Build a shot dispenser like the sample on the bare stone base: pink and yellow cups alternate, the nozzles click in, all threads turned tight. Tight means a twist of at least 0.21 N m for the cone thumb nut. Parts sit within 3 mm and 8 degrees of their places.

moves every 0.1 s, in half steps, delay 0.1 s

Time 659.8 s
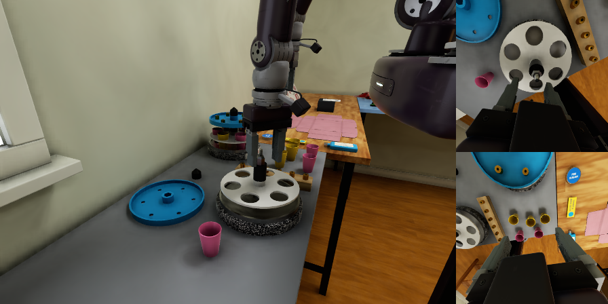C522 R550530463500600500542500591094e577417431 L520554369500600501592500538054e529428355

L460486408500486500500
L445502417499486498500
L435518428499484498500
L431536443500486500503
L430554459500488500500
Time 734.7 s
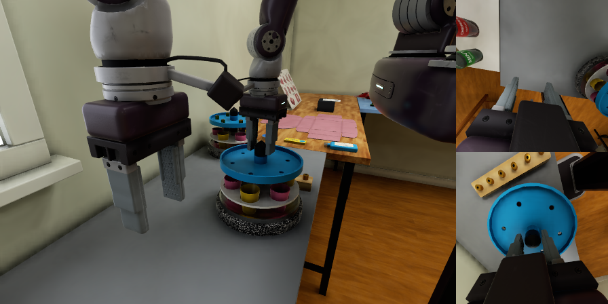C522 R519552380500600500589500455039e548432386 L479542309500600500543500590055e511423309

R503498500498398501500
R503498500500398500500
R503498500500396500500
R503498500500396500500
R503500500499398498500
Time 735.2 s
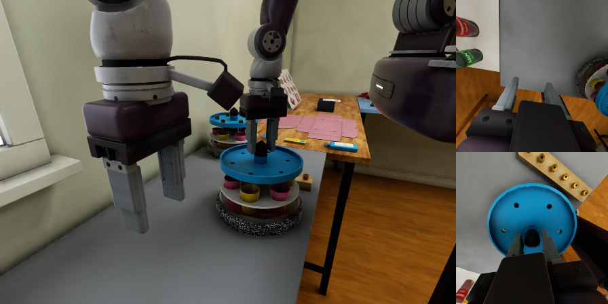C522 R519552380500600500588500548039e549432385 L479542309500600500543500590055e511423309

R503500500499398498500
R501498502500396500500
R503498500500396500500
R503498500500396500500
R503498500500396500500
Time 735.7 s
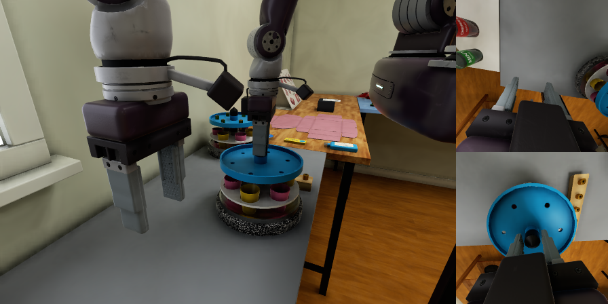C522 R519552380500600500509500600039e548432385 L479542309500600500543500590055e511423309

R503498500500398500500
R504498502499398498500
R504498502499396498500
R501498502498396501500
R503498500498398501500
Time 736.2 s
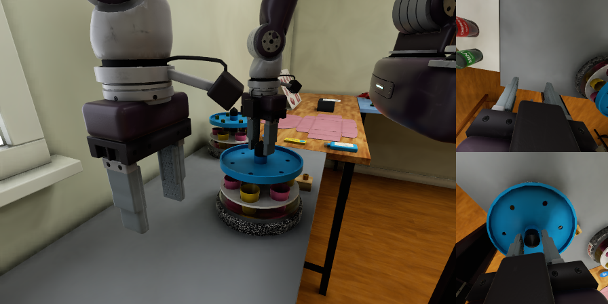C522 R519552380500600500423500564039e548432386 L479542309500600500543500590055e511423309

R503498500500398500500
R503500500500396500500
R503500500500396500500
R503498500500398500500
R501498502500398500500
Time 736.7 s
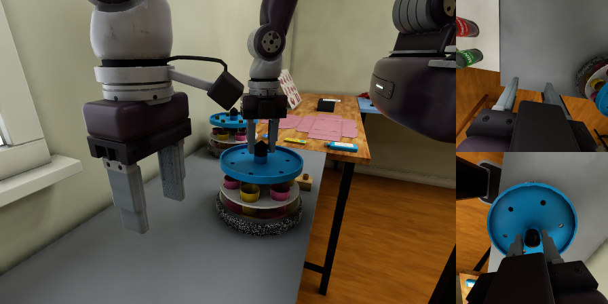C522 R519552380500600500404500473039e548432385 L479542309500600500543500590055e511423309

R501498502500396500500
R503498500498396501500
R503498500498396501500
R504498502500398500500
R503498500500404500500
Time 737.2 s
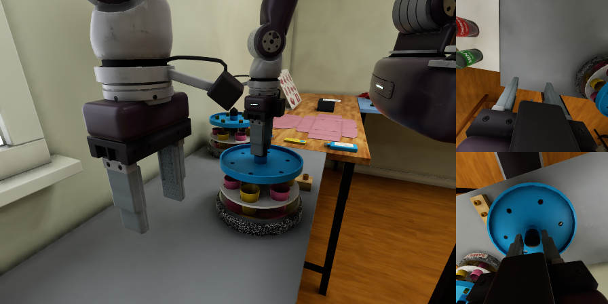C522 R519552380500600500468500405039e548432385 L479542309500600500543500590055e511423309

R503498500500440500500
R503500500500478500500
hold
hold
R501498502500502500488
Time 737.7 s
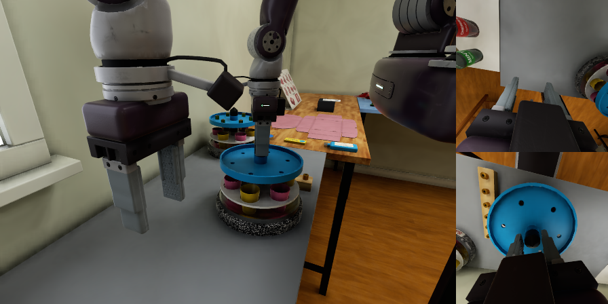C522 R519552380500600500495500400039e548432385 L479542309500600500543500590055e511423309

R502498503500508500500
R502500503500544500500
R502500503500582500500
R502500503501600502500
R502500503501604502500
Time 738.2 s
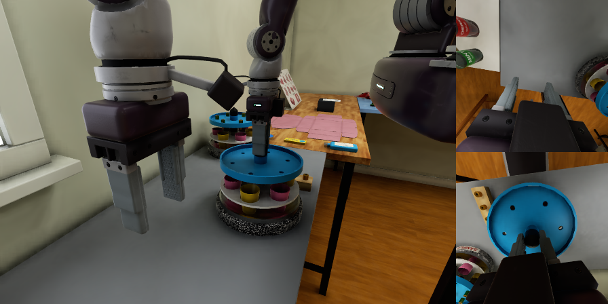C522 R519552380500600500447500415031e548432385 L479542309500600500543500590055e511423309

R502500503500606500500
R501500502500604500500
R501500502501604502500
R501500502501604502500
R501500502501604502500
